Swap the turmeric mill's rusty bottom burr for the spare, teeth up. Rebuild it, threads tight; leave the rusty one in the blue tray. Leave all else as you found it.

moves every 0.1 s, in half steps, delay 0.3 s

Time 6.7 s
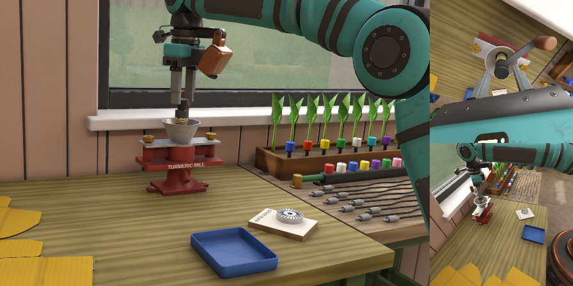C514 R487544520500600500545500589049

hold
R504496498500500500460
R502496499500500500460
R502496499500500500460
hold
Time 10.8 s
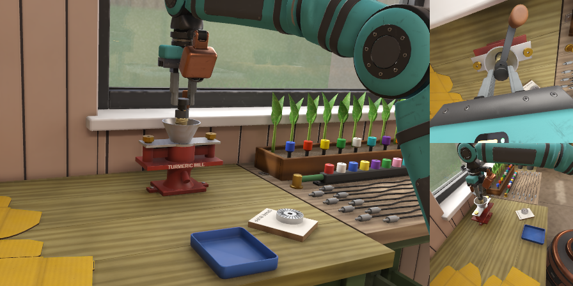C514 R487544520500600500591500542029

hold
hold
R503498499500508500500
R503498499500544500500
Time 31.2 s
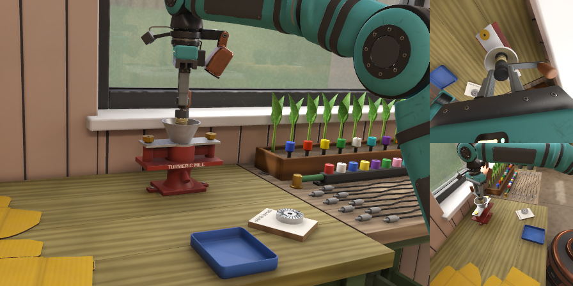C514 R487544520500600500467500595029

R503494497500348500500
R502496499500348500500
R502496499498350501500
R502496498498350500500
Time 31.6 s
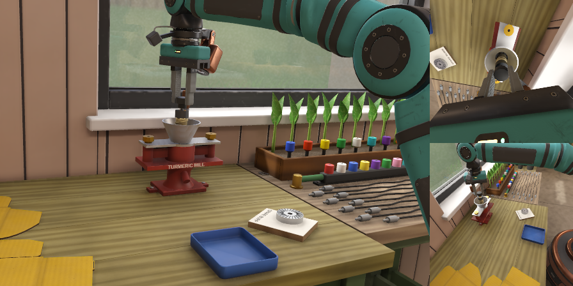C514 R487543520501600500409501542029

R502496498500350502500
R502496498500350502500
R503496499499350502500
R504496498500350500500
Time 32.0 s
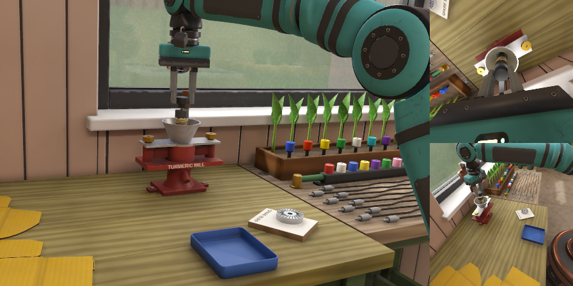C514 R487543520501600500407501463029

R503496497500350500500
R503496498500350500500
R502496499498350501500
R502496500498348500500
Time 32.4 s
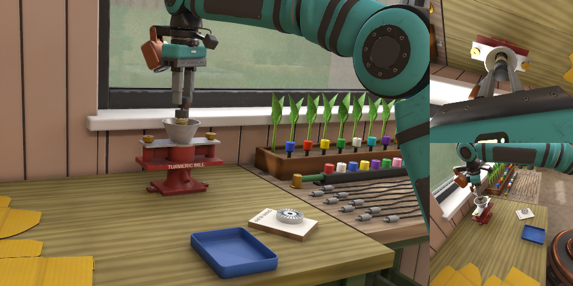C514 R487543520501600501462501407029

R502496498498348500500
R502496498500348500500
R503496497500350500500
R503496500500350500500
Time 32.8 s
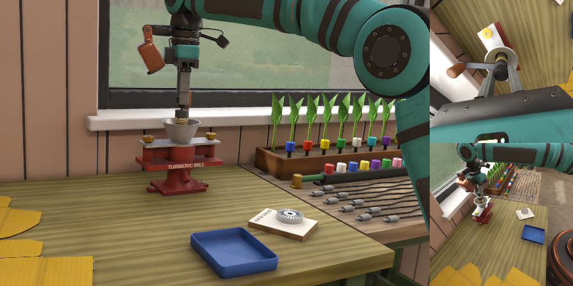C514 R487543520500600500541500409029

R501496499500350500500
R502496499500350500500
R504496499500350500500
R504496497500374500500
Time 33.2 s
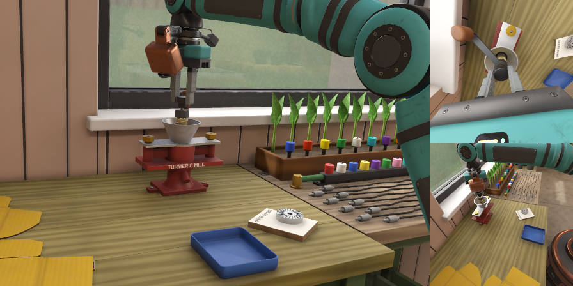C514 R487543520500600500594500467029

R504496498500416500500
R502496499
hold
hold
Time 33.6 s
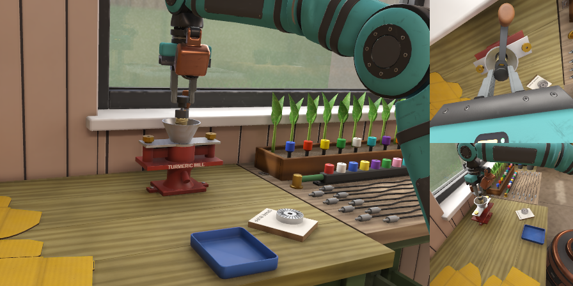C514 R487543520500600500593500536029

hold
R503476495500504500500
R504462486500508500500
R507472457500516500500
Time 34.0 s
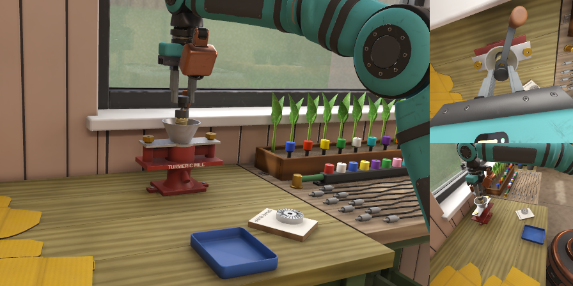C514 R487543520500600500591500542029

R509502425500524500500
R512540399500528500500
R513566387499530502500
R515584387499528502500
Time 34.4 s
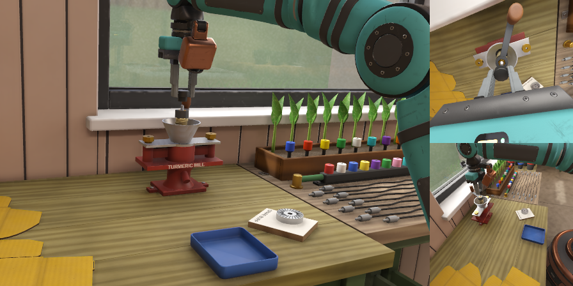C514 R487540516500600500593500536029

R514594387499526502500
R515598390500526500500
R515600393498526500500
R514604395498524500500
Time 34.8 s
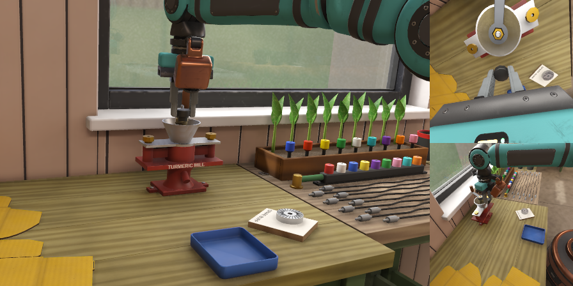C514 R489551499500600500598500521029

R512606399498524500500
R512608401500524500500
R511610407500524500500
R511604420500524502500
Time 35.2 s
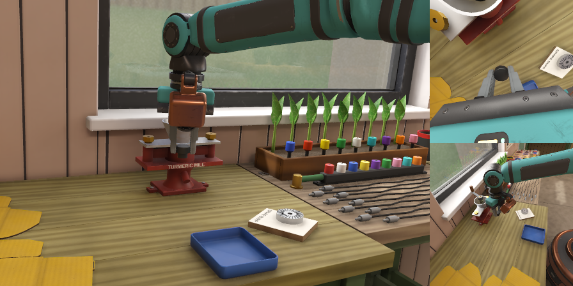C514 R490568482500600500600500507029

R508596436500522502500
R507578460
R505560478
R503536492
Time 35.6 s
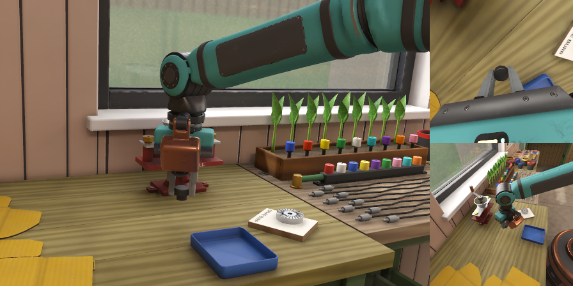C514 R492585469500600500600500494029

hold
hold
hold
R502500500500500500520
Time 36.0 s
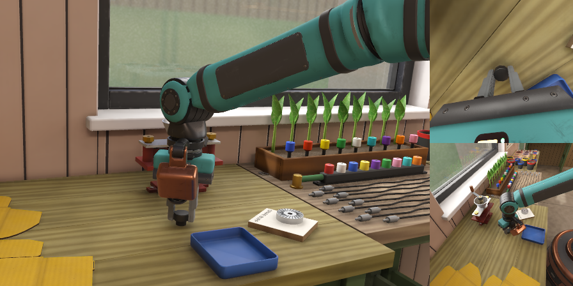C514 R492592467500600500600500491029

hold
hold
hold
R502492498
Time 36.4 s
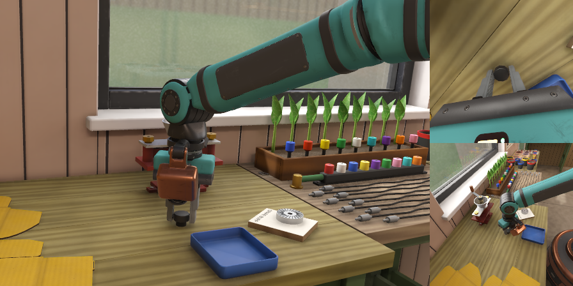C514 R492593467500600500600500491049

R502474498
R502448502500502500500
R501416514500504500500
R499390532500506500500
R496378557500508500500
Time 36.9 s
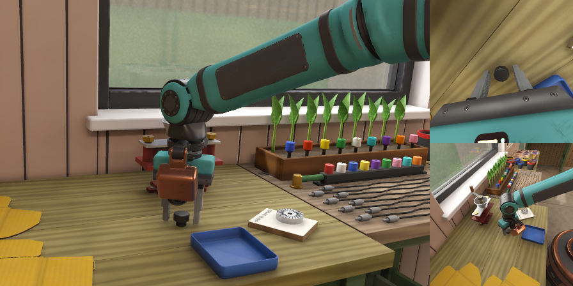C514 R492591467500600500600500491049

R494376575500510500500
R493382591500510500500
R493388600500512500500
R493390604500510500500
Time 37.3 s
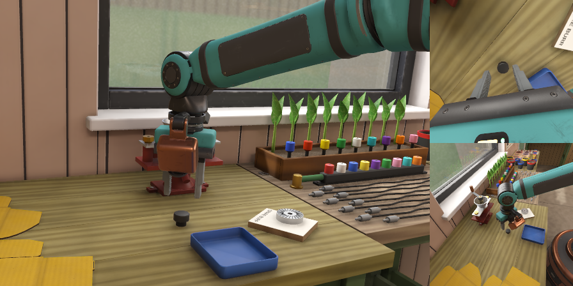C514 R491576472500600500599500488049

R493394608500512500500
R493398611500510500500
R492402616500512500500
R490408620502512500500
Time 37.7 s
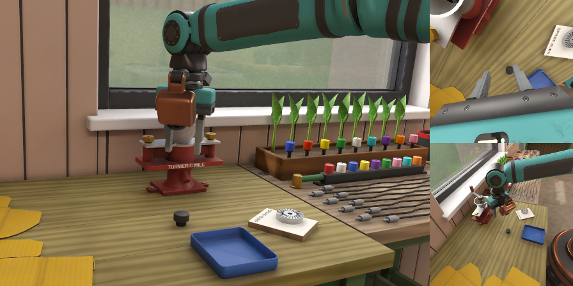C514 R490558487500600500598500482049

R490418621502512500500
R492446613502514500500
R494478597500514500500
R497524565
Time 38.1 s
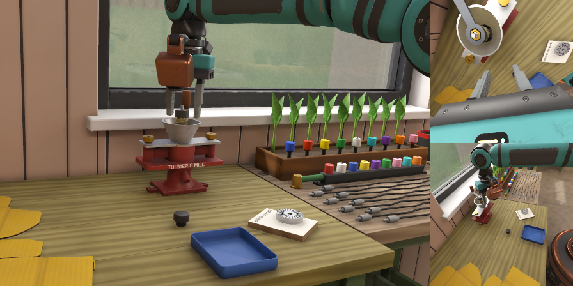C514 R488543505500600500597500476049

R500558535
R502568512
R503558503
R503536501
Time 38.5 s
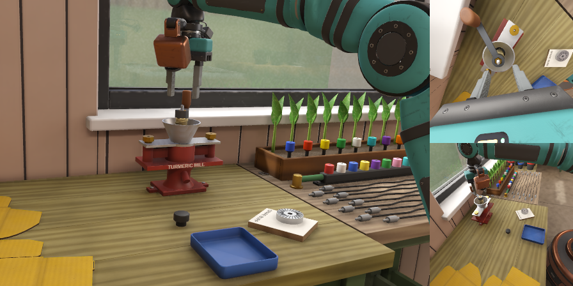C514 R487541519500600499595500470049

R502516499
hold
hold
hold
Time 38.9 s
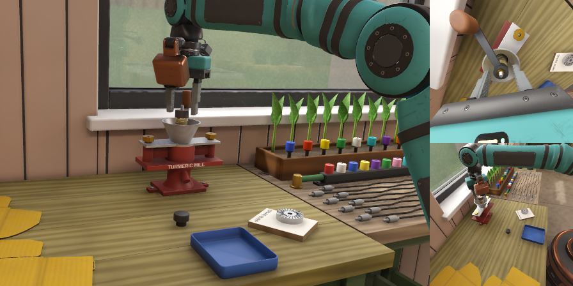C514 R487550520500600500595500469049

R502498499500500500460
R502498499500500500460
R504498499500500500460
R504496499
hold
R502496499501500502460
hold
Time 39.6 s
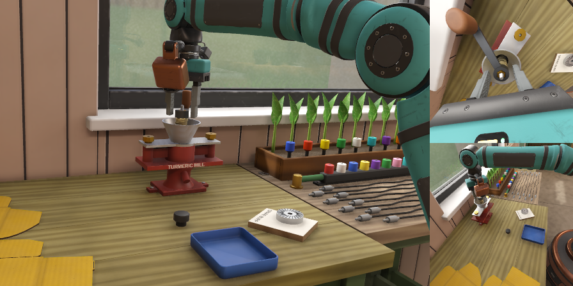C514 R487551520500600500595500469040

hold
R504482499
R504460499
R503432497502508499500
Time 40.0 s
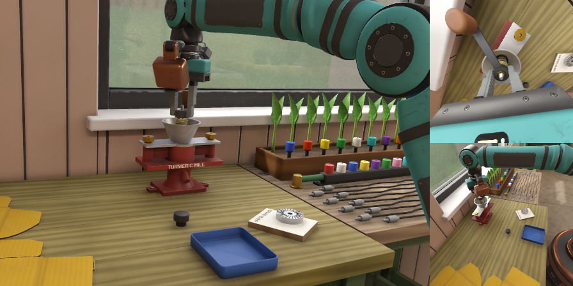C514 R487551520499600500595500469030

R505414496502524499500
R511420490500556500500
R523444481500592500500
R533478470498622501500
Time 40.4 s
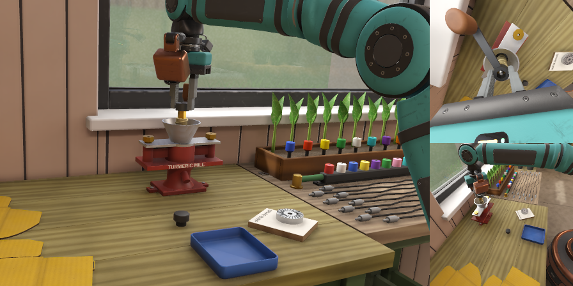C514 R487543520500600500594500466030

R543502463500638500500
R549522455500644500500
R552534454500646500500
R554544451500646500500
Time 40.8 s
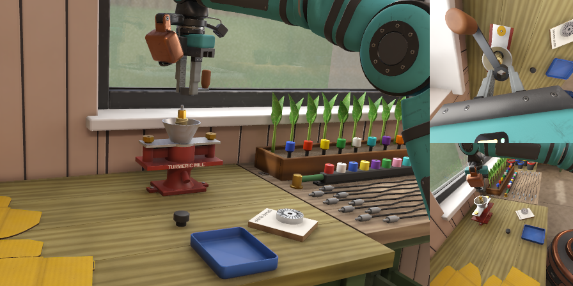C514 R491537517500600500562500422030

R555552451499646502500
R558560451500646502500
R558566449502648502500
R557572448502648499500
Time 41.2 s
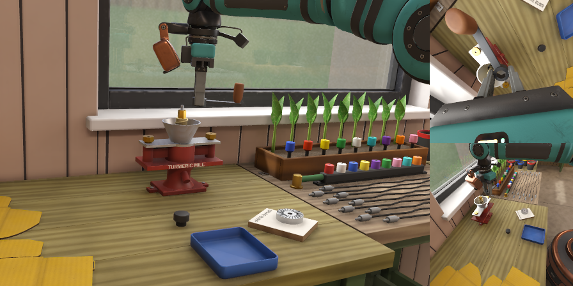C514 R498544510500600500489500401030

R556580448502648499500
R555590450500648500500
R555598452500648500500
R552610454500646500500
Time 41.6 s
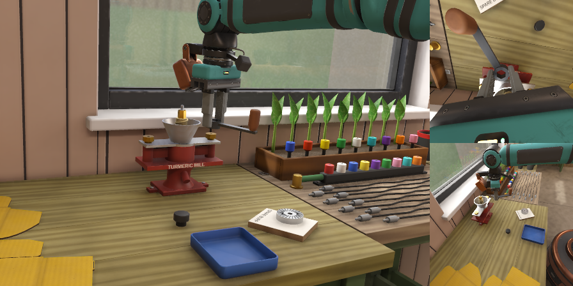C514 R507555502499600501421500439030

R549620457500644500500
R540626465500632500500
R531624474500614500500
R520608483500584500500
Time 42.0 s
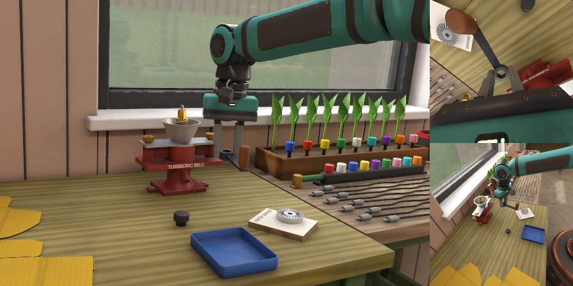C514 R515572495500600502401500513030

R511584490500552500500
R505554497500526500500
R503528498
hold
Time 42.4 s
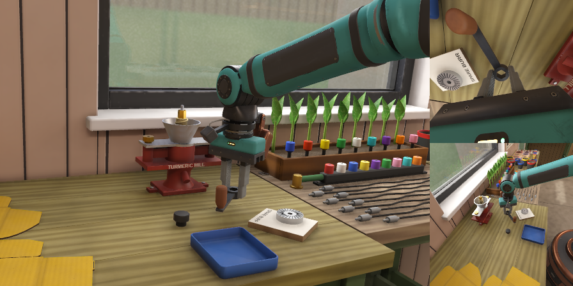C514 R518590492501600502421500561030

hold
hold
R502500499500500500510
hold
R502498499
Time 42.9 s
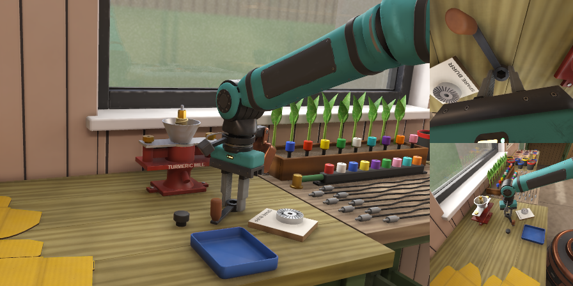C514 R519594492501600502424499565030

hold
R502484499
R502464499
R500436506500512500500
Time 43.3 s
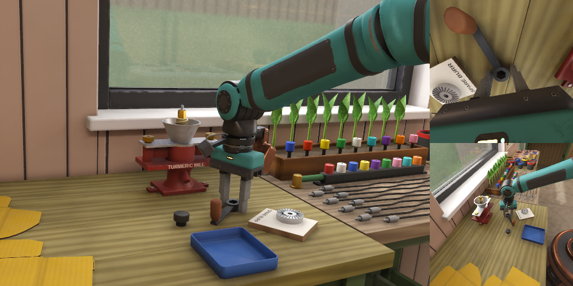C514 R519594492501600501424500565040

R494404518500530500500
R489386536500550500500
R481378553500562500500
R477378566499570501500
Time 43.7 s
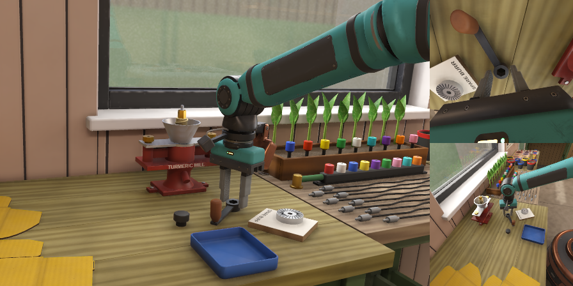C514 R518589492501600502425500566040

R472380577499572502500
R470386583497576501500
R469390587497576501500
R466396592500580500500
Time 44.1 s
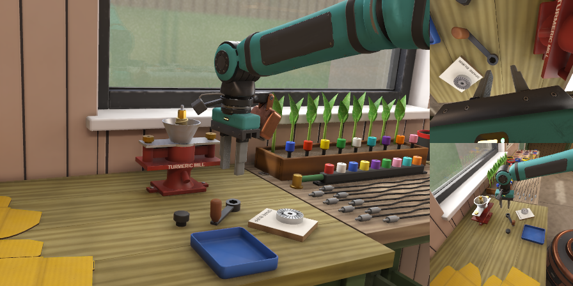C514 R516570500501600501450500587040

R465400596499584502500
R464416597500590502500
R465442594500596502500
R471488576500584502500
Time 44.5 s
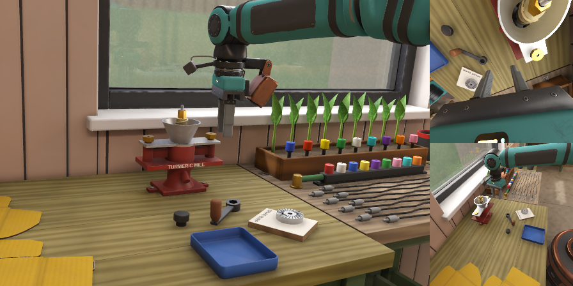C514 R510553514501600500489500599040

R483540548500560502500
R492580522500532500500
R501596506
R500590500500504500500
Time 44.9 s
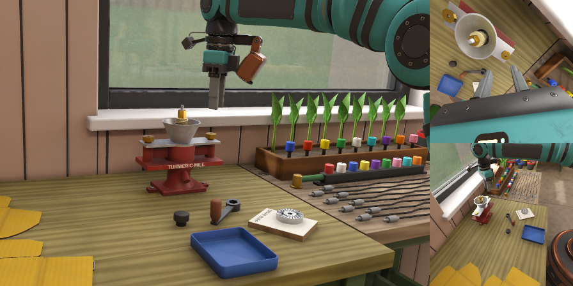C514 R505546528500600500536500593040

R502572499
R502548499
hold
hold
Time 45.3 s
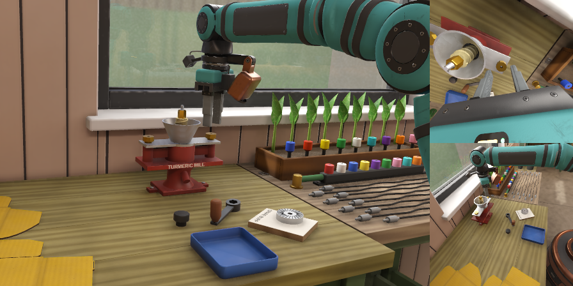C514 R504560529500600499545500589040

hold
hold
R502498499500500500460
hold
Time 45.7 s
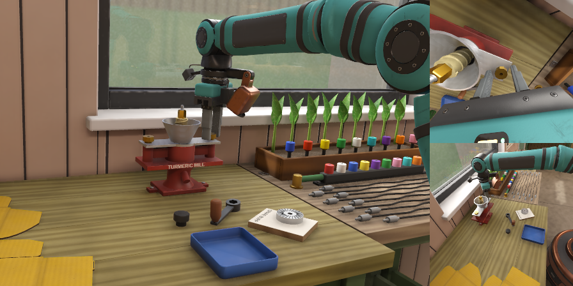C514 R505564530500600500545501589040

hold
hold
R502498499500494500500
R502498499500456500500
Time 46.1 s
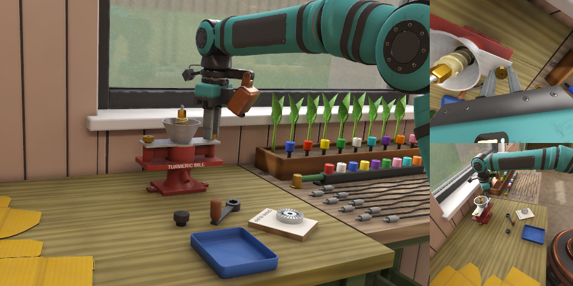C514 R504565529500600499545501589025

R502496499500414500500
R502496499501378502500
R502496499501362502500
R502496498500356502500
R502496498500354500500
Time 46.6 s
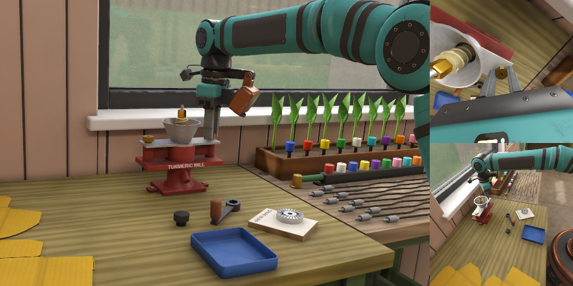C514 R504565529500600499522501598025

R502496499500354500500
R503496499500354500500
R503496500500354500500
R503496497500354500500
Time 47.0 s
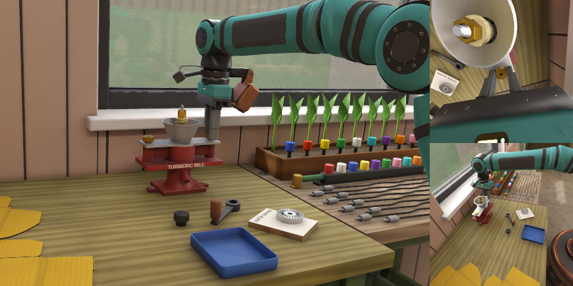C514 R504564530500600499448501585025

R503496498500354500500
R504496499500354500500
R502496498500354500500
R502496498500354502500
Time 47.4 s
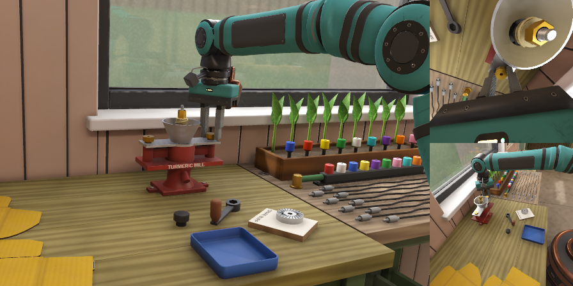C514 R504564530501600500403501524025

R502496499500354502500
R503496499500354500500
R504496498500354500500
R504496499499360501500
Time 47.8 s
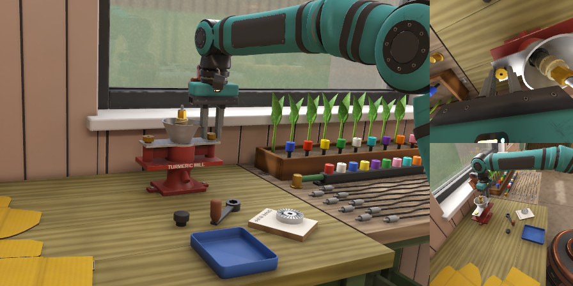C514 R504564530501600500414501448025

R503496498498398501500
R504496499500440500500
hold
hold
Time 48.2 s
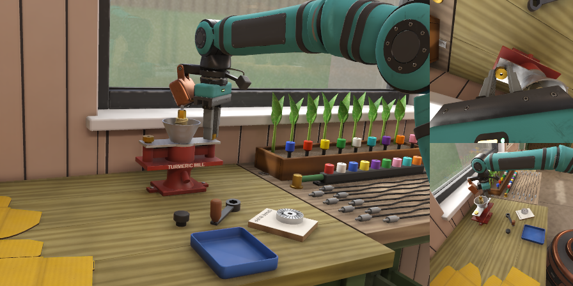C514 R504564530500600501475501403025

hold
hold
R504496500500500500511
hold
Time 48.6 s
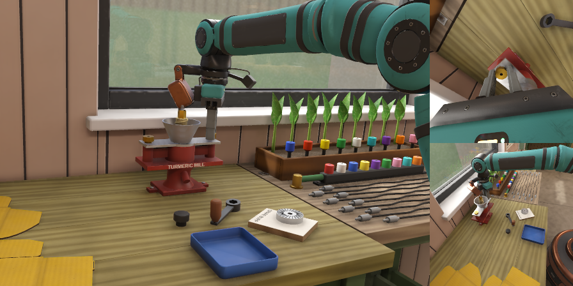C514 R504564530500600501492501400025

hold
R502498498
R502498498500526500500
R502498498500570500500
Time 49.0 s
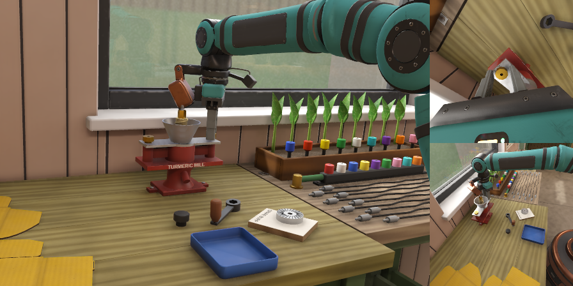C514 R505564530500600501492501400036

R502498498500614500500
R502498498500642500500
R502498499500652500500
R502496499500656500500
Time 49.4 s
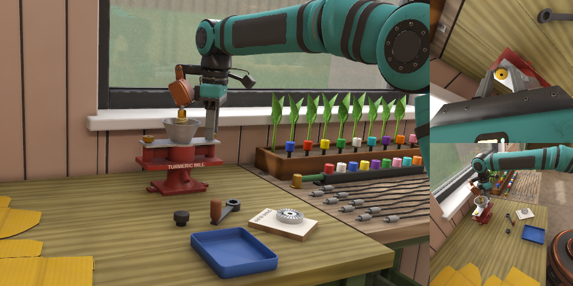C514 R505564530500600500466501406036

R501496499500656500500
R501496498500656500500
R501496498500656500500
R502498498500656500500
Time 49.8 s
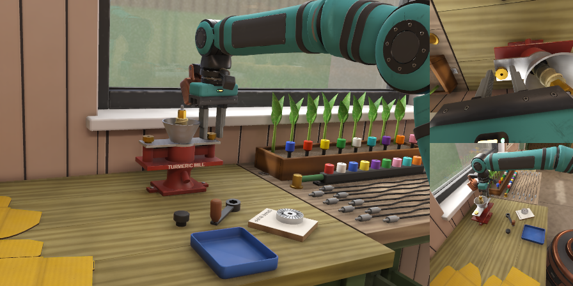C514 R505564530501600500408500461036

R502498498500656500500
R502498498500656500500
R502496499500656500500
R502496499500656500500
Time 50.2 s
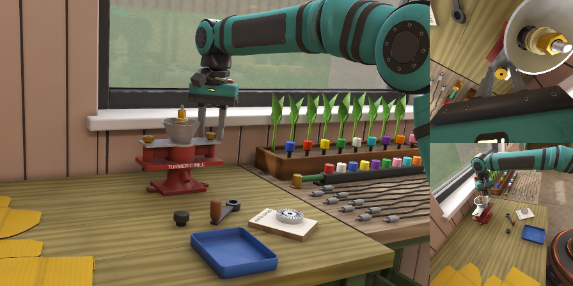C514 R505564529500600499409500542036

R503496500500656500500
R503498499500656500500
R503498499500656500500
R502498498500656500500
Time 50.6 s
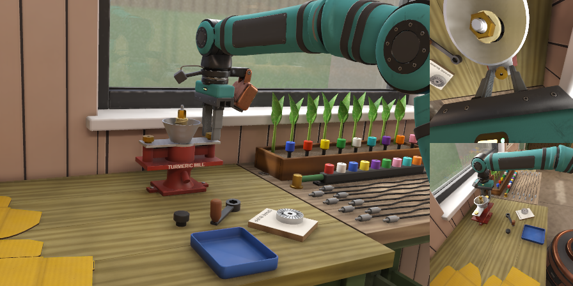C514 R504564529500600500470500596036

R502496498500632500500
R502496499500588500500
hold
hold
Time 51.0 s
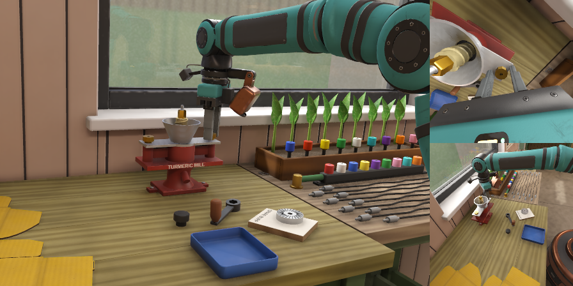C514 R505564529500600500550500587036

hold
hold
R502498499500498500465
hold
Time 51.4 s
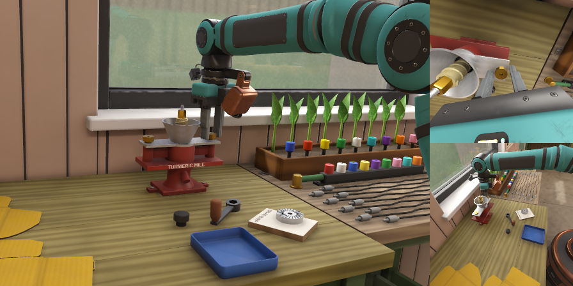C514 R505564530500600500566500576036

hold
R502498499500500500500
R502498499500492500500
R502496499500454500500
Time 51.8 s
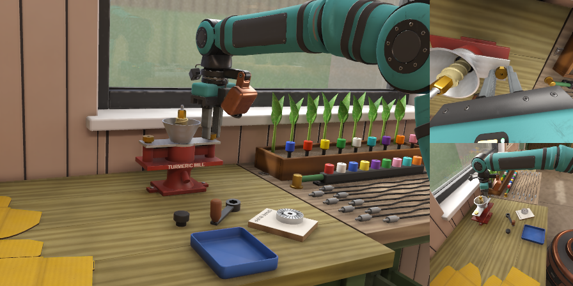C514 R504564529500600500565500576025

R502496499500408500500
R502496499500370500500
R502496499500352500500
R502496499500346500500
R502496498500346500500
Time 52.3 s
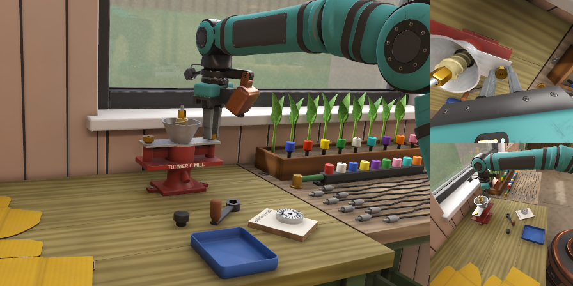C514 R504564529500600500534500594025

R502496498500344500500
R502494499500344500500
R503494499500344500500
R501494498500344500500
